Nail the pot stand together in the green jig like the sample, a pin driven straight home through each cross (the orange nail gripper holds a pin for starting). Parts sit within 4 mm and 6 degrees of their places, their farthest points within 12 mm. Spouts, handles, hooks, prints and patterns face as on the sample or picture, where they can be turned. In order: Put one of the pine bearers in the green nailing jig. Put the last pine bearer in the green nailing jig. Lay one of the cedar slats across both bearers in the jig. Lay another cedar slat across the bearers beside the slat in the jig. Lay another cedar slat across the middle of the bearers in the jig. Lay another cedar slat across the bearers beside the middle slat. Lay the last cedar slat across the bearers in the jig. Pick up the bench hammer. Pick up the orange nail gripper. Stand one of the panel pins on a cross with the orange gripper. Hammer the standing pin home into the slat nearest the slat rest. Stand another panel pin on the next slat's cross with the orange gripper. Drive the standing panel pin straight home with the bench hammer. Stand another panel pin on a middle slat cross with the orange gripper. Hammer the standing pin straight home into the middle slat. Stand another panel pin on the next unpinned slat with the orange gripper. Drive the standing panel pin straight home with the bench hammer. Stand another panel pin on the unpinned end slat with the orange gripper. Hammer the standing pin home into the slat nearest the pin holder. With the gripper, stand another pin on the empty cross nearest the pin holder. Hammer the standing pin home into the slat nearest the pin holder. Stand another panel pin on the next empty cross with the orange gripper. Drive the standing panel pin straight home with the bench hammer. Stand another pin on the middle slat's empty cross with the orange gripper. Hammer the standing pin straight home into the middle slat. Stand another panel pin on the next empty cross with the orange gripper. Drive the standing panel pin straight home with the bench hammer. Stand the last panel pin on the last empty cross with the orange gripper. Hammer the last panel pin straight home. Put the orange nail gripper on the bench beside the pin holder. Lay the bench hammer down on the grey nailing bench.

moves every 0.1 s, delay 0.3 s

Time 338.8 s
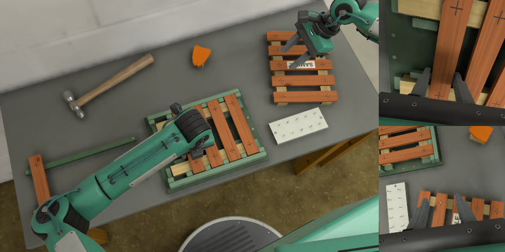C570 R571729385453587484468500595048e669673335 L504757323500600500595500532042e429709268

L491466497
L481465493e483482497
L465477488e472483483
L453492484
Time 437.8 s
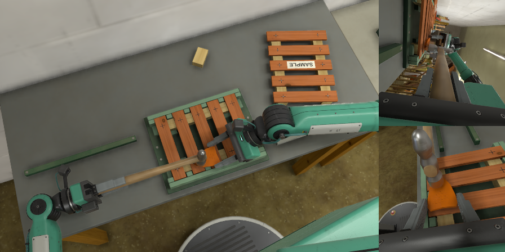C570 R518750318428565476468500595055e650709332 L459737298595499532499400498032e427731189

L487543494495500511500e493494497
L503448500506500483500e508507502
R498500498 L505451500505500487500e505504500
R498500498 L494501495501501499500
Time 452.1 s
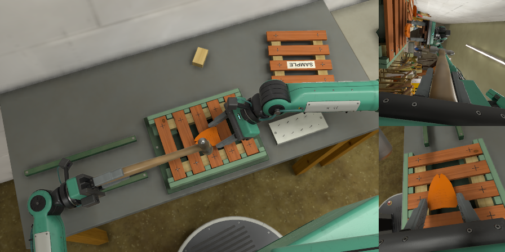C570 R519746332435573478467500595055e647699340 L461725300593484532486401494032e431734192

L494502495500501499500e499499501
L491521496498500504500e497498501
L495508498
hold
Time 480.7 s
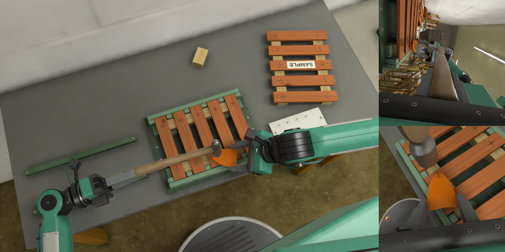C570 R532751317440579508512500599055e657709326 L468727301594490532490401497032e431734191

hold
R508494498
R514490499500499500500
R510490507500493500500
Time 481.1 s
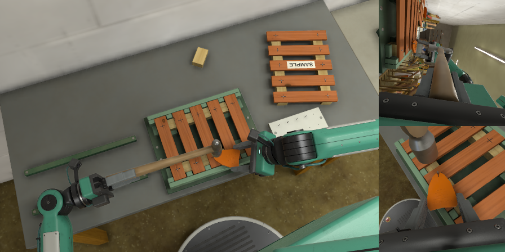C570 R533751316439579508513500599055e659708326 L468727301594490532490401497032e431734191

R501492517500487500500
R495495524500484500500
R493497526500483501500
R493498527500482501500
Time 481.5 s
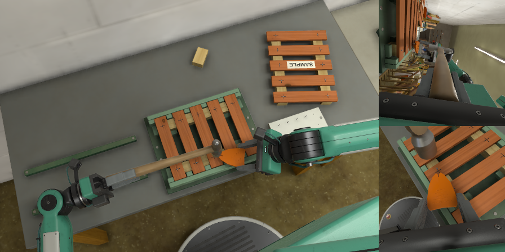C570 R537748317439579506509500600055e662703326 L468727301594490532490401497032e431734191

R494498526500482501500 L501498498
R494498521500485501500 L501503499501500498500
R496498515499489501500 L501508500501500499500
R498499508500493500500 L501506499
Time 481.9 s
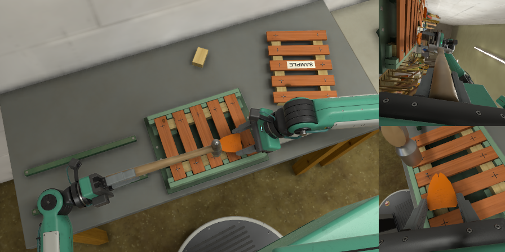C570 R534747329439579490484500599055e660695334 L468727301594490532490401497032e431734191

hold
hold
L501497499
hold
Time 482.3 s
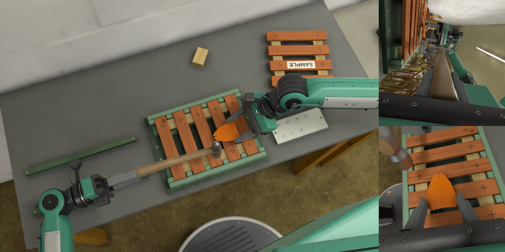C570 R532747336441578479467500594055e657693337 L468730301594492532492400497032e432735191

R500499499
L505487501502500494500
L512467504504500488500
L517452506506500484500
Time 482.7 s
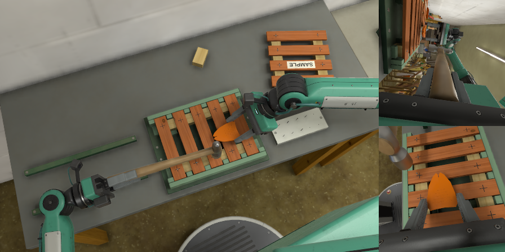C570 R532747336441578479467500594055e657693338 L468730301594492532492400497032e432735191

L517449505506500482500
L505501501501500498500
L484592494491500527500
L482581493492500524500
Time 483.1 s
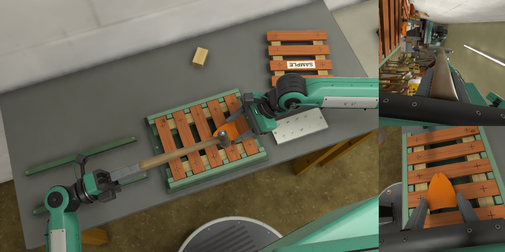C570 R532747336441578479467500594055e657693338 L473716303592476532478403492032e435737193

L506458500505500485500
L515434503507500480500
L494539495497501511500e488491498
L487566494493500518500e482487494
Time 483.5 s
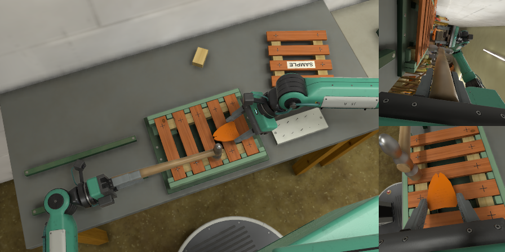C570 R532747336441578479467500594055e657693338 L470735303594495533495400499032e433736192

L504457501505500485500e508506505
L513434503507500479500e515511507
L493538495497501509500e496497499
L487567494493500518500e490492495
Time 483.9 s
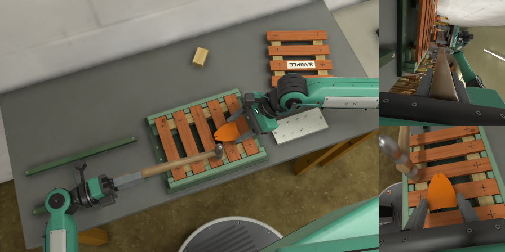C570 R532747336441578479467500594055e657693338 L471735303594496533496400499033e432735192

L505459501505500486500e511508505
L513434503508500479500e515511507
L493539495497500510500e496497498
L487566494493500518500e490493494
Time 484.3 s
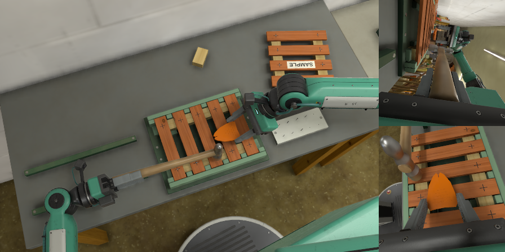C570 R532747336441578479467500594055e657693338 L472727303594490533490401497032e433736193

L505458501505500486500e511508506
L513432503508500479500e515511508
L493535495497501508500e496497498
L484575492492500520500e487491494
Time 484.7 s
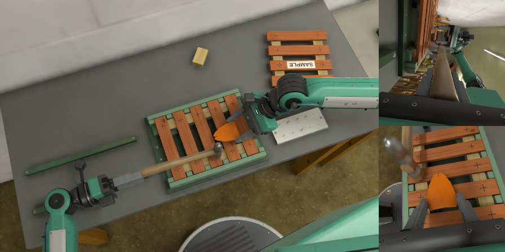C570 R532747336441578479467500594055e657693338 L470735303594497533497400499033e432735192

L495490497501500495500e502501500
L506442501507500481500e512509504
L499477497504500492500e504503502
L492517495499500503500e497498498
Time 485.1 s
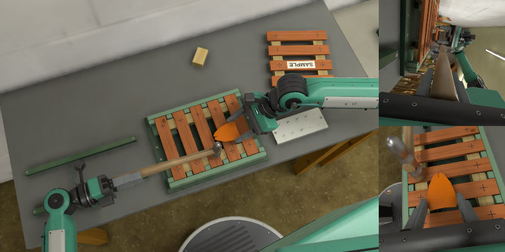C570 R532747336441578479467500594055e657693338 L469737302595498533498400500032e431735192

L492515497499500503500e498498500
Le503503502
Le505504502
L502497499501500497500e504503502
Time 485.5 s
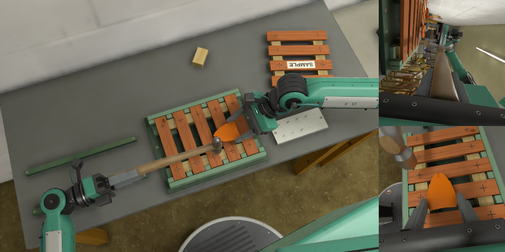C570 R532747336441578479467500594055e657693338 L469730302594493532493400497032e432735191

Le504503502
hold
R500497503499500501500 L495497502
R499494510499500502500 L487496507501500498500
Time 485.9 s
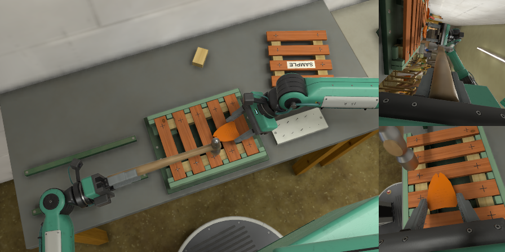C570 R532746336441578479467500594055e657693338 L469730302594492532493400498032e432735192

R499499513499500503500 L477495513501500499500
R499510510499501503500 L467494519500500500500
R499516506e498504500 L466498519500499500500
R500515502 L472506516501499500500
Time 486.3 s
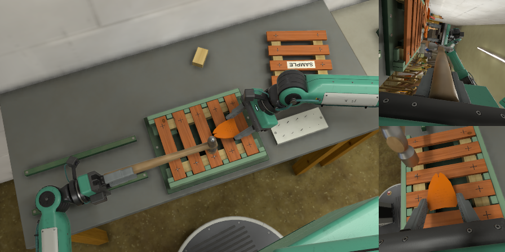C570 R532745339440577478467500594055e657693338 L465730304595493532494400498032e431734193

R501509499500500500510 L484514509501499499500
L494518503
L500517499
L502513499
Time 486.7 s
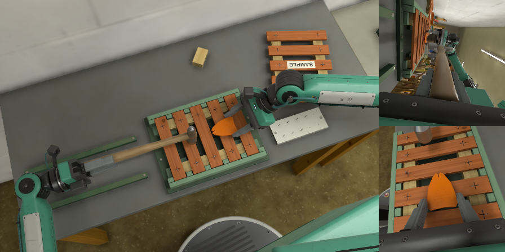C570 R531752341438575478467501594055e656694338 L452732312595498532498400499032e426732203

R503495501 L501506499
R509487503
R508478502501500498500 L500498499
R498471498502500495500 L501497499
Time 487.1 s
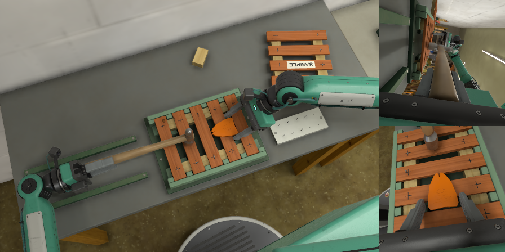C570 R532752341438575478467501594065e656694337 L451739312595498533498400499032e427733205

R484467495503500493500
R472467491503500490500
R466468488504500489500
R465468488504500489500
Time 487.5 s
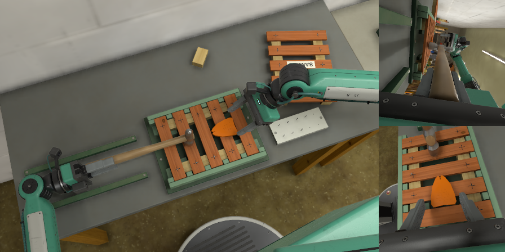C570 R533742342442579479468501595065e657691338 L451739312595498533498400499032e427733205

R464469487504500489500
R462474486504500490500
R459483484503500493500e436494519
R456494482502500495500
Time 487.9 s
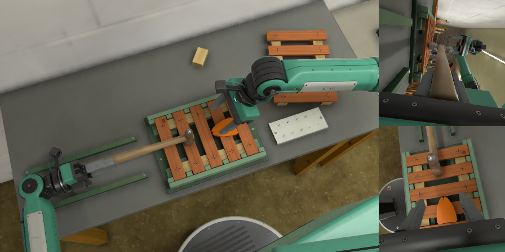C570 R518729338455588484467501595065e639691350 L451739312595498533498400499032e427733205

R455504481
R456511480
R457515481
R458516481
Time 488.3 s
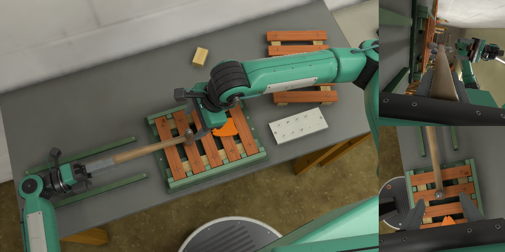C570 R500724331465593488467500595065e612689358 L451739312595498533498400499032e427733205

R464516484
R475518488
R484521493
R490523495
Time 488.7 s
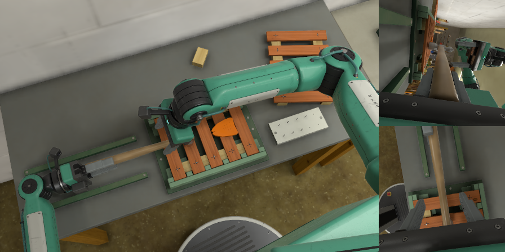C570 R481730323465593488467500594065e591694356 L451739312595498533498400499032e427733205

R493522496500500500500
R493520497
R495515497
R498507498
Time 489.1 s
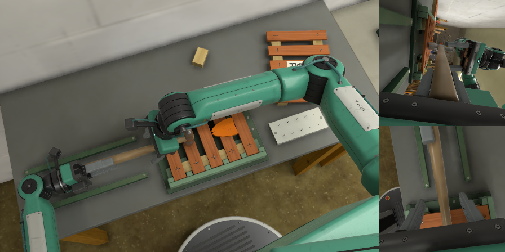C570 R473741320465593488467500595065e582699352 L451739312595498533498400499032e427733205

hold
R502499500
R502499500500500500460
R501499500500500500460
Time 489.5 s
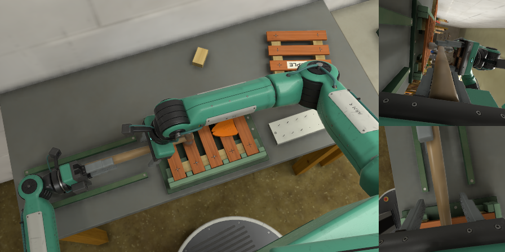C570 R471745319465593488467500594065e580701351 L451739312595498533498400499032e427733205

R501498499500500501460
R501499499500500501467
R502499499
hold
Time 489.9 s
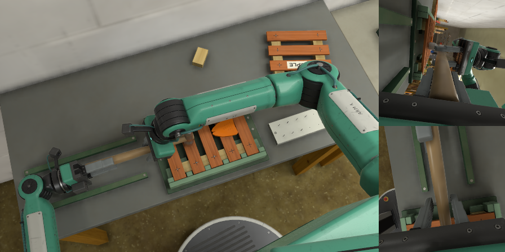C570 R471745319465593488467500594025e580701351 L451739312595498533498400499032e427733205

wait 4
L501498500500500500512
hold
hold
hold
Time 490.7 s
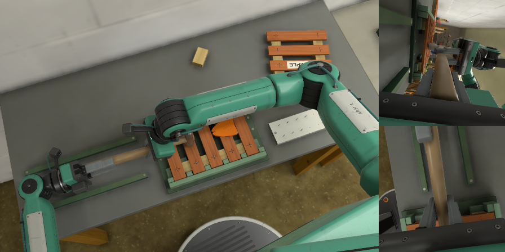C570 R472745319464593488468500595020e581701351 L451739312595498532498400499032e427733205

R501499500500500500500
hold
L502499501
L502499506500501500500
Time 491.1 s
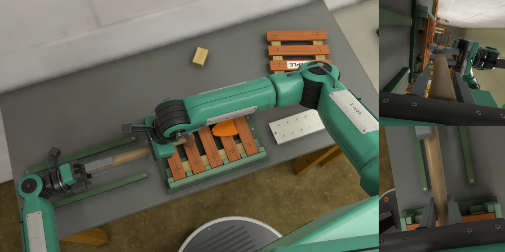C570 R472745319465593487467500594020e581701351 L451739312595498532498400499044e427733205

L502498507
L502498504
hold
L501499499
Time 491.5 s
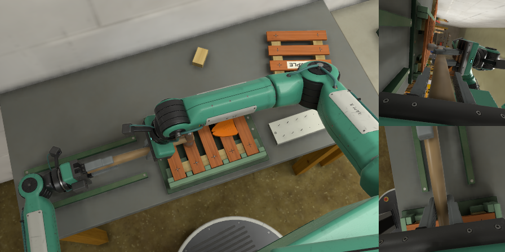C570 R472745319465593487467501594020e581701351 L451739313595498532498400499044e427733207

L501499499500500500460
L501499500500500500460
L501498500501500500468
hold
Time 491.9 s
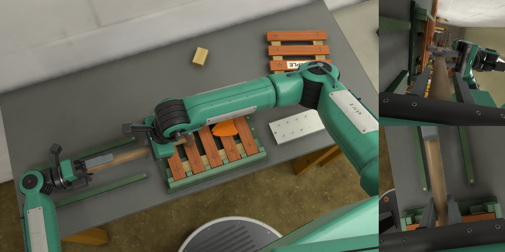C570 R472745319465593487467501594020e581701351 L451739314595498531498400499044e427734208

R502499499
hold
hold
hold
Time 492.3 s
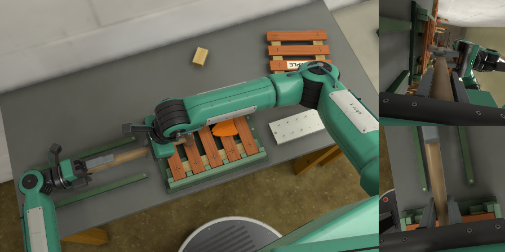C570 R471745319464593488467500595020e581701351 L451739314595499531499400499032e427733208

R502499499500500500540
R502499499500500500540
R501499499500500500536
hold
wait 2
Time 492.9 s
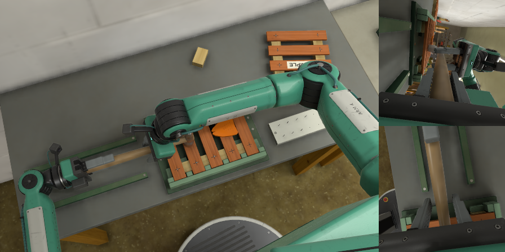C570 R472745319464593488467500595050e581701351 L451739314595499531499400499032e427733208

R504493501
R508482502
R514471504500500501500
R521463507499500502500
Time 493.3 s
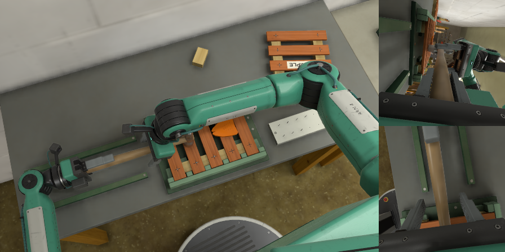C570 R471745319465593488467500595064e581701351 L451739314595499531499400499032e427733208

R530463511498500505500
R539471515496500509500
R545479517495499512500
R547481518495500514500 L502498500500500499500
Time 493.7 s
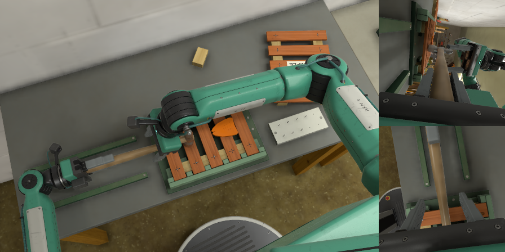C570 R477735321463592487468500595064e586697354 L451739314595499531499400499032e427733208

R547485518496500513504
R547493518496500512500
R547504517497500510500
R545516514498500507500
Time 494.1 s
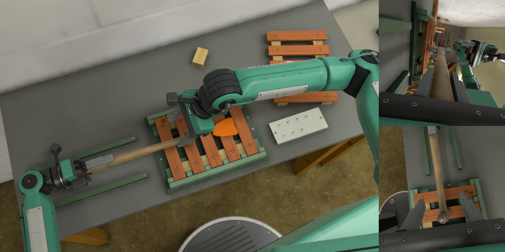C570 R494724328449584482467501595064e612696355 L451739314595499531499400499032e427733208

R543526513498499504500 L501493499
R540531512499499503500 L501484499
R539533512499500502500 L500473499
R539533510499500502500 L500463499502500496500
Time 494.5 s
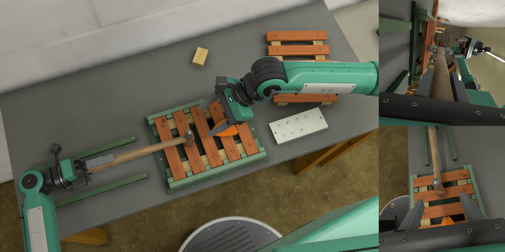C570 R514725336437575478468500595068e641695347 L451739314595499531499400499032e427733208

R534528509e526491484 L500462499
R525521506500500501500 L501470499
R515513504 L500482499
L499491499
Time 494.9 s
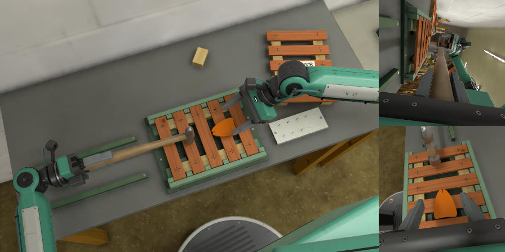C570 R530739341434572477467501594068e658692337 L451730314595500532500400499032e425731207

L500496499
L501497499501500496500
hold
L501498499501500496500
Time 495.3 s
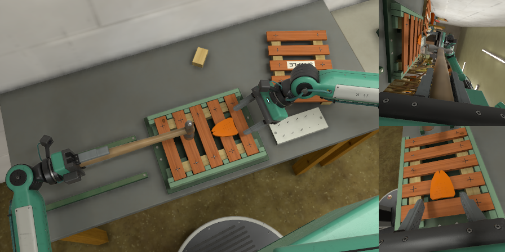C570 R538746343433571476467500594068e664690333 L451722314595500531500400499032e423730207

hold
R497503498
R492509496500501501500
R488513494
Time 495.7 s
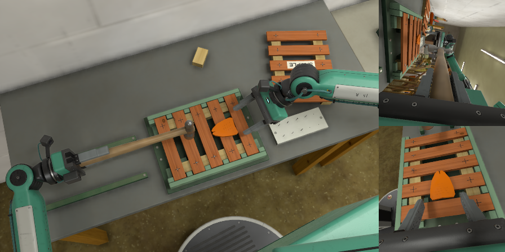C570 R538745343434571476467500594068e663690333 L451722315595498531499400499032e423730207

R487513494
R490509496
R495504497
hold
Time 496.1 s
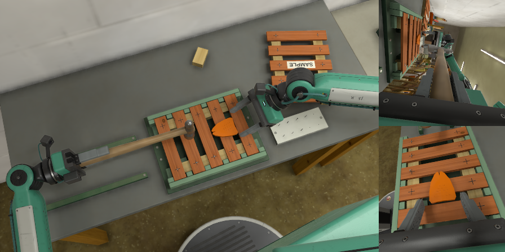C570 R535749342433570477468500595068e661693334 L451722315595498531498400499032e423730207

hold
hold
R500499499500500500460
R500499499500500500460
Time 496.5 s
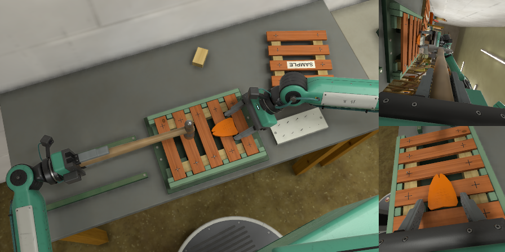C570 R532752341433570477468500595068e659696334 L451722315595498531498400499032e423730207

R500499499500500500460
R501499500501500500490
R501499500501500500490
R501499499500500500490
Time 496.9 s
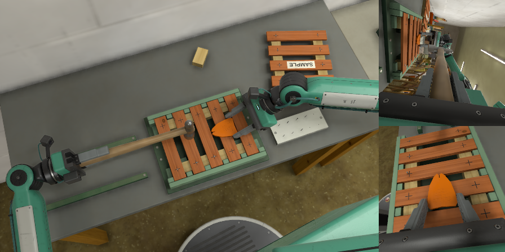C570 R532752341433570477468500595055e659696334 L451722315595498531498400499032e423730207

hold
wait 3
R500493499
R500486499
R500484499
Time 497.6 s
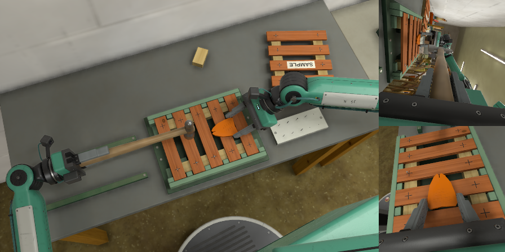C570 R532752341433571477468500595055e659696334 L451722315595498531498400499032e423730207

R500486498
R501491499
R501496499
hold
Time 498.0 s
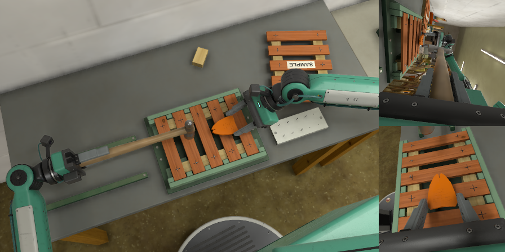C570 R532747341433571477468500595055e659694335 L451722315595498531498400499032e423730207

hold
R501500494500499499500
R502501489501499498500
R503501488501499497500
R503500489501498497500
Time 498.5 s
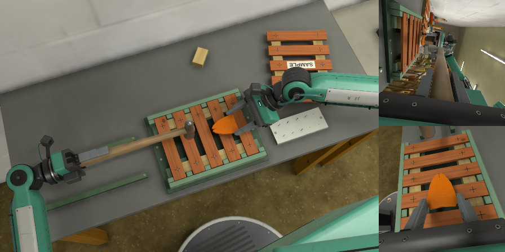C570 R532745341433571477468500595055e659694335 L451722315595498531498400499032e423730207

R502499493
hold
hold
L507500494502500496500
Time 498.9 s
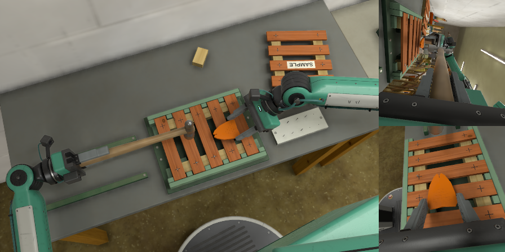C570 R533746337436573476466500594055e659693335 L451722315595498531498400499032e423730207

L514503489502500495500
L522506484502500495500
L527508480502500495500
L529510479502500495500
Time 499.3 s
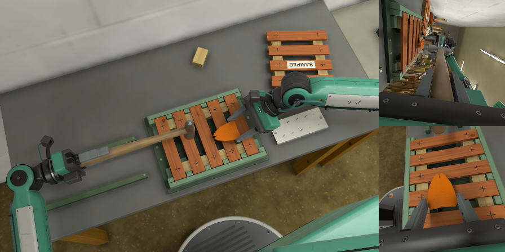C570 R533746337437574476465500594055e659693335 L452722314595498532498400498032e424731206

L528509480501500494500
L522506484501500495500
L516504488
L508501494
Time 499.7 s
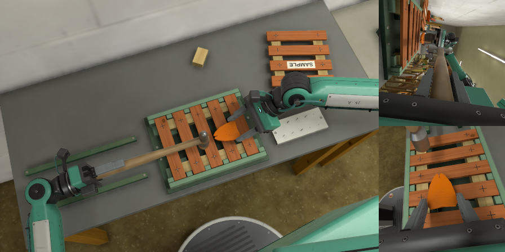C570 R533746336436573476465500594055e659693335 L464727306594493533494400497032e431735195

hold
L500497499502500496500
hold
L501498499501500497500
